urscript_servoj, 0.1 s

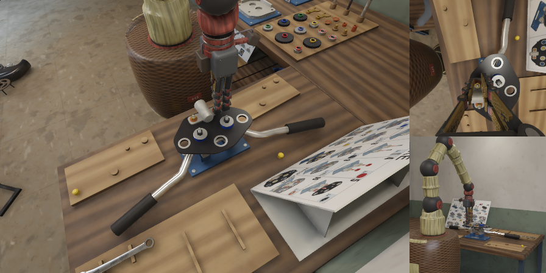R joints 1 -6 35 114 0 37 91, 438 -9 992, -1 0 -100, 100 -4 -1, 18. Torso joints 245. Camera 807 -197 1422, -54 20 -82, 43 90 -7
servoj([0.0230, -0.1021, 0.6086, 1.9829, -0.0062, 0.6543, 1.5944])
rq_move(220)
set_torso([0.245])

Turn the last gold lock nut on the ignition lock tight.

servoj([0.0320, -0.1117, 0.6110, 1.9949, 0.0034, 0.6485, 1.1677])
rq_move(201)
